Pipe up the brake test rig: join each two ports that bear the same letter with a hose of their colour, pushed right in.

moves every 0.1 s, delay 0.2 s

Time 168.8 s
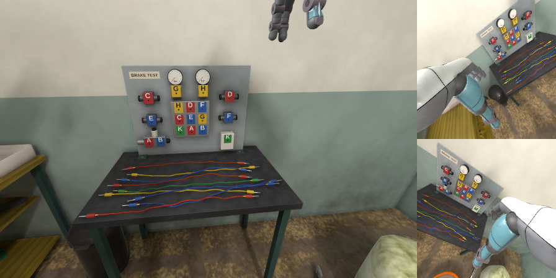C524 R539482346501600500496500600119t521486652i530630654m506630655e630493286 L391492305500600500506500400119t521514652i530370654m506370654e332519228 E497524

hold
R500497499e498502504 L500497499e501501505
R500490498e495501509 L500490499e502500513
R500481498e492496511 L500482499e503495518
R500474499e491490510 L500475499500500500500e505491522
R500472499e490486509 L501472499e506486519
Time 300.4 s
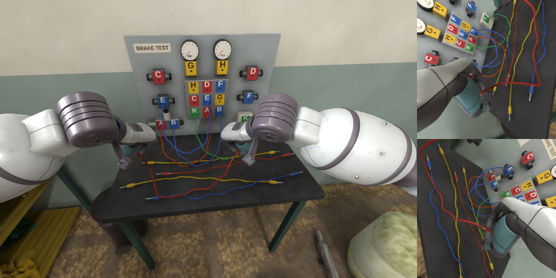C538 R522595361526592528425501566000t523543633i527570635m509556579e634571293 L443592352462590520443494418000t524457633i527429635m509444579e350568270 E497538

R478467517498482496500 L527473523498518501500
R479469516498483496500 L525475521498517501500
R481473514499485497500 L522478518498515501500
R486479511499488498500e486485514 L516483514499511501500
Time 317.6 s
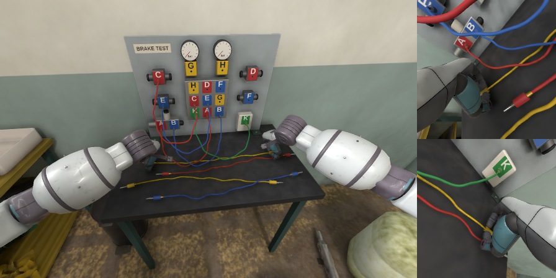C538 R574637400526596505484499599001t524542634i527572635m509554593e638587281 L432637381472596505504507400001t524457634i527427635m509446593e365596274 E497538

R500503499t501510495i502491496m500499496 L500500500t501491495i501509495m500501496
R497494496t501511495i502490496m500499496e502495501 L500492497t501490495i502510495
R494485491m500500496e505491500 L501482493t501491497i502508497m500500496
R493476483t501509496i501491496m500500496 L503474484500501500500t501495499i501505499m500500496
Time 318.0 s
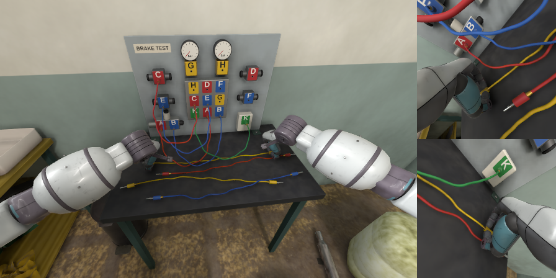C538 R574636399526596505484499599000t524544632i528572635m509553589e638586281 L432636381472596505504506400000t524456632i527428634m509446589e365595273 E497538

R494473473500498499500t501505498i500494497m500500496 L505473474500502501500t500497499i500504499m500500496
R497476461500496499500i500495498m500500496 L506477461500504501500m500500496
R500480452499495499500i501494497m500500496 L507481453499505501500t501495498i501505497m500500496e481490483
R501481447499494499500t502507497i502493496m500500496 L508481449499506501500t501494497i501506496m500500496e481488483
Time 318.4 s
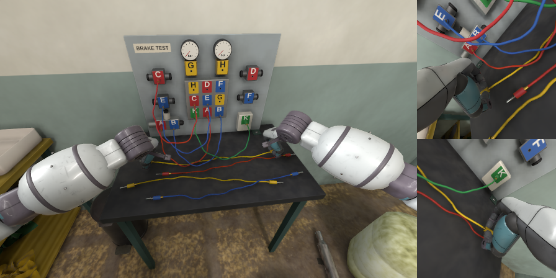C538 R571627389527596506481499598000t523544632i527572635m509553584e643582277 L434627371471596506501507400000t524456633i527428635m509446584e361592270 E497538

R498478448499492499500t502508497i502492496m500501497 L510477452498507502500t501493497i501507496m500500497e484487487
R494470455499489498500t502509496i502491495m500501498 L514470459498510502500t501492496i501508496m500499497e489486494
R489462464499487498500t502510495i502490494m500502498 L518462469497513503500t502490496i502509496
R484455476499484498500 L522456482497515503500i502510495m500498499
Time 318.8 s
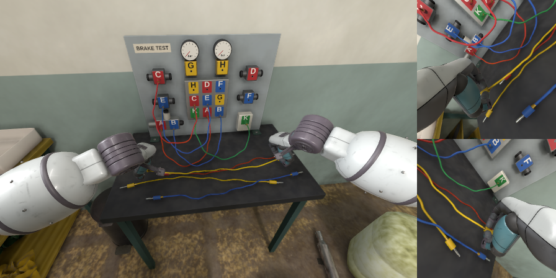C538 R571618369528596510470499596000t524544632i528572635m509554580e653575266 L438617352470595509490506401000t524456632i527428635m509446580e354587265 E497538

R480451486498482497500t502511495i501489494e502480508 L524452494497516504500t501489496i502511495
R478449495498482497500e497482516 L525451502497517504500
R476449500499482497500e493485521 L524450507497517503500
R474452503499481497500 L525452509498517503500
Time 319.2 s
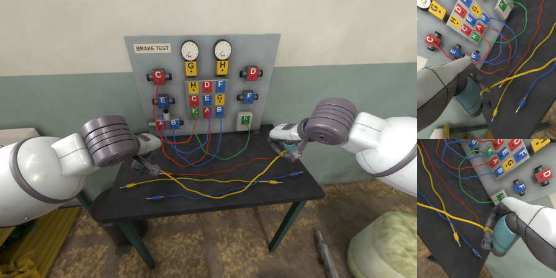C538 R564599362529594516449501586000t523544632i527572635m509556579e655567267 L447599348467593513469502405000t524456633i527428635m509444579e356581273 E497538

R472456505499480497500 L527456510498518503500
R469464508499480497500 L529464514498519504500e519480531
R467473511500481497500 L529473519497519504500
R463483514500481497500 L530482522498518503500
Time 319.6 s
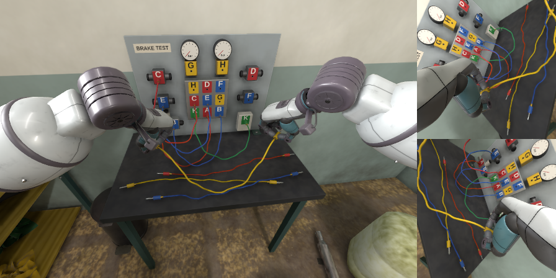C538 R552580364529593523428505569000t523544632i527572635m509556579e649563278 L458581352466592519446497416000t524455633i527428636m509444579e363573285 E497538

R461489516500481497500 L531489523498518503500
R461493516500481498500e474499530 L530494524498518503500
R464496515500482498500 L528496523499517503500
R471497512500486498500 L522497519499514502500
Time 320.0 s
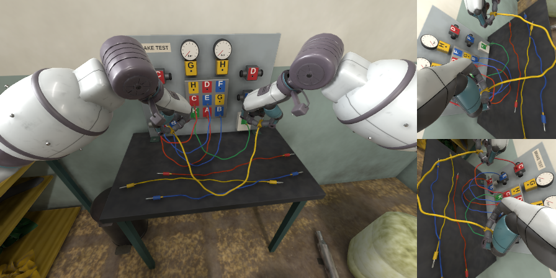C538 R537575370526592531413509548000t523544632i527572635m509556579e639563291 L470575362466591524427490432000t524455633i527428636m509444579e373569296 E497538

R478498508500490499500 L516498513499510501500
R488498504500495500500 L508499507500505500500
R496500501501498500500t502509496i502490495
Rt501506498i501493497 Lt502493497i502508495m500500499
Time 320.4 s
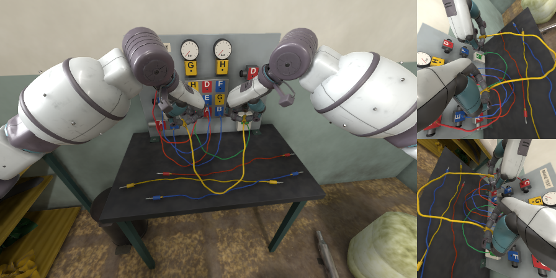C538 R527574373523591535407511534000t523544632i527572635m509556579e632563298 L477575368468591527418487444000t524455633i527428636m509444579e379568301 E497538

Rt501504499i501495498m500500499 L500500500500500500500t502496498i501505497
L500500500
R500500501
hold
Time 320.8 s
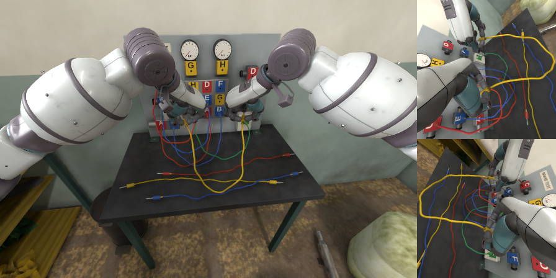C538 R527574374523591536406510534000t523544633i527572636m509556578e632563298 L477575368468591528418488444000t524456633i527428635m509444578e379568301 E497538

hold
hold
hold
R496504510499497501500 L498502499
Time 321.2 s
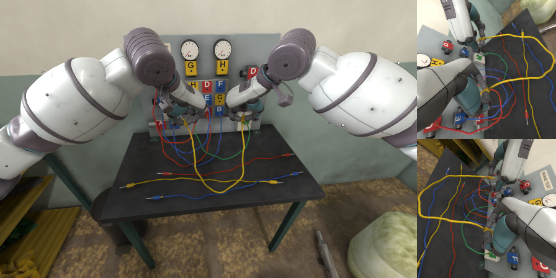C538 R527574374523591535406510534000t523544633i527572636m509556578e632563298 L477575368468591528418488444000t525456633i527428635m509444578e379568301 E497538

R492508522499494502500 L496504497
R487513535499491503500 L494506496
R485515542500489504500t501506498i501493497m500500501 L494507495
R484517546500487505500t502507497i502492496 L493508494
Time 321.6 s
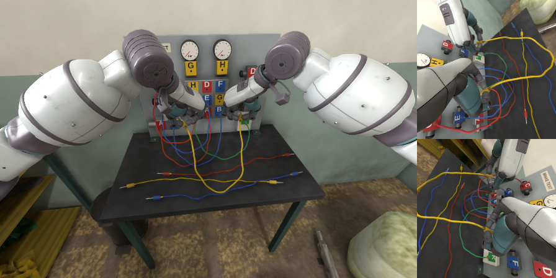C538 R524576381518592536404509527000t523544633i527572636m509556578e628565301 L476576367468591528418488444000t525456633i527428635m509444578e377569300 E497538

R484517547500487505500t502508496i502491495e473508517 L493508494
R483517547500487505500t502510496i502490495e470506519 L493508494
R483516547501488504500t502511495i501489494 L493507494
R486514543501491503500 L493507495
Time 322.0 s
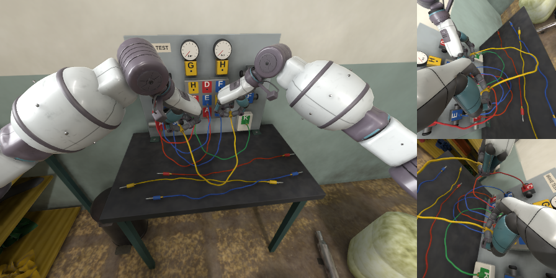C538 R517583400506593537400502509000t523544633i528571636m509556579e617569308 L473579364468590528418488444000t525456633i527428635m509444578e374570296 E497538

R490510537501494502500 L494505496
R495506530 L496505496
R497504523 L497503496
R499501513 L498502498
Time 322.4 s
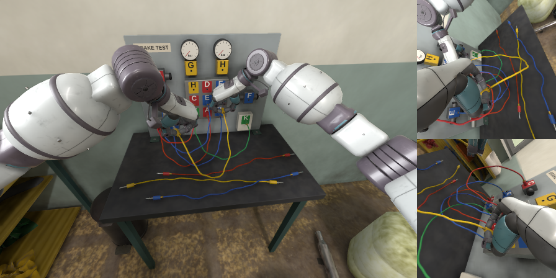C538 R512588416499593537400499500000t523544633i527571636m509556579e605570315 L471582362468591528418488444000t525456633i527428635m509444578e372572294 E497538

hold
Rt502507497i502492496
Rt502504498i501495497m500500499
hold
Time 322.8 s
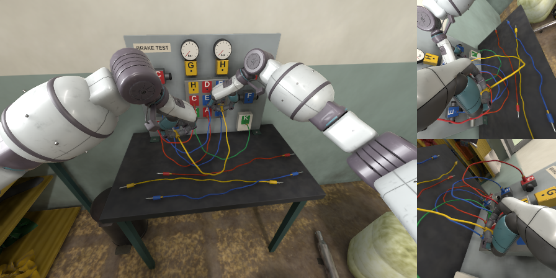C538 R512588419499593538400499500000t523544633i527571636m509556579e602569316 L470582362468591528418488444000t525456633i527428635m509444578e371572293 E497538

hold
hold
hold
R499499504500499500500
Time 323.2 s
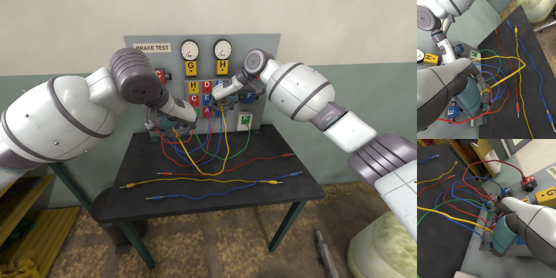C538 R512588419499592538400499500000t524543633i527571635m509556578e602569316 L470582362468591528418488444000t525456633i527428635m509444578e371572293 E497538

R498498507500497501500
R498498508
R500499508
R500498507
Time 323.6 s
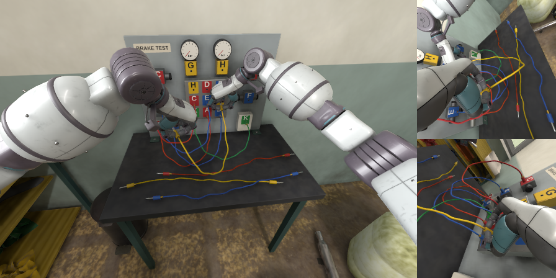C538 R512588421498592538400499497000t524543633i527571635m509556578e600569317 L470582362468591528418488444000t525456633i527428635m509444578e371572293 E497538

R499497506
R499496505497500499500
R500495505494500499500t501506498i501494497m500500501
R500494506492500500500
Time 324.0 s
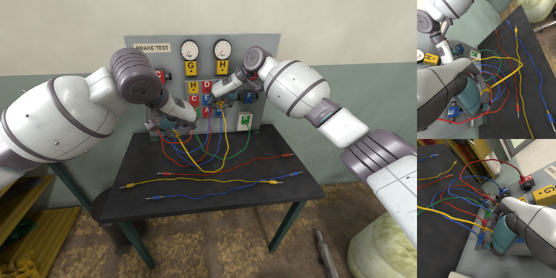C538 R511587424498593537400499497000t524544633i527571635m509556578e597567319 L470582362468591528418488444000t525456633i527428635m509444578e371572293 E497538

R499494507492500500500i501493496
R499495508t501508497i501492496
R499498509497501500500t501509496i502491495
R500500508499501500500t500511495i502490494
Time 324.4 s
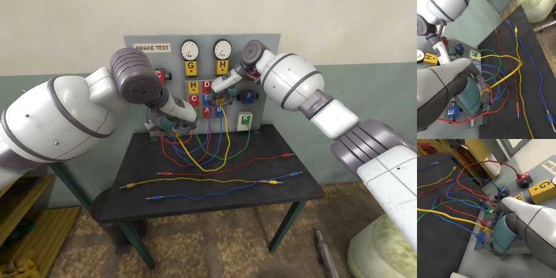C538 R511585426498596527400499497000t525543633i527571636m509556579e591563322 L470582362468591528418488444000t525456633i527428635m509444578e371572293 E498538

Rt501512495i503488494
hold
hold
Rt500511495
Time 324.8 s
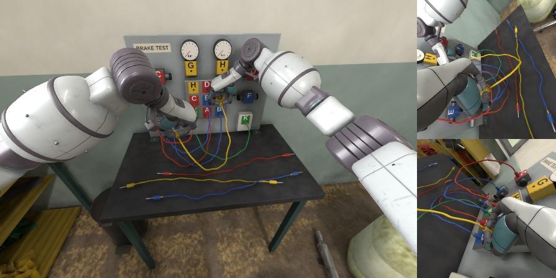C538 R511585427498596527400499497000t525544633i529571636m509556579e589562323 L470582362468591528418488444000t525456633i527428635m509444578e371572293 E497538

hold
Rt500506498i500494497
R500500501t500501500i499500500
Rt500499500i500501500
R500500501
Rt500499500i501501500
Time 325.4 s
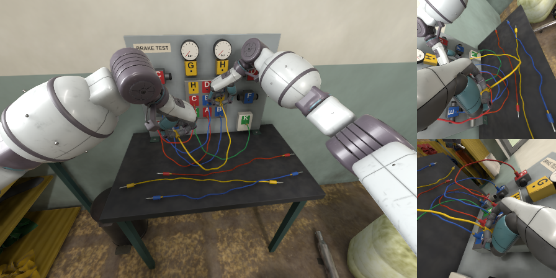C538 R511585427498596527400499497000t525543633i529572636m509556579e589562323 L470582362468591528418488444000t525456633i527428635m509444578e371572293 E497538

Rt500499500 Lt500496499i501506497
R500500499502499500500t500495500i500505499m500500501e505499498
R501501495505497500500t499492500i498508499m500500503e512503495
R501501492508495501500t499494500i497506499m500499511
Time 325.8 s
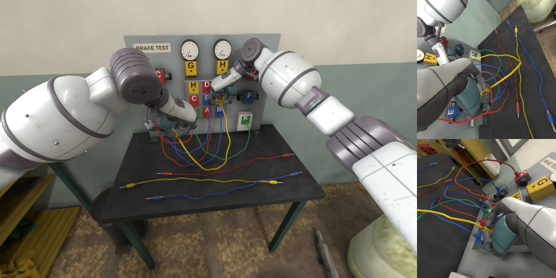C538 R511585427498596528400499497003t525541633i529574636m509556579e590562323 L470582362468591528418488444000t525456633i527428635m509444578e371572293 E498538

R502503489510494501500t499498500m500500508
R502503487509495501500t500501500m500500508
R502504485505497501500m500500505
R501503488502498501500
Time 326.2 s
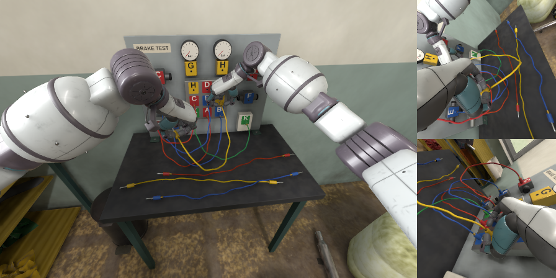C538 R511586424495592539401499490011t524536633i527580635m509555589e598567319 L470582362468591528418488444000t525457634i527428635m509444578e371572293 E497538

hold
R500500499500500500500
hold
R500500500
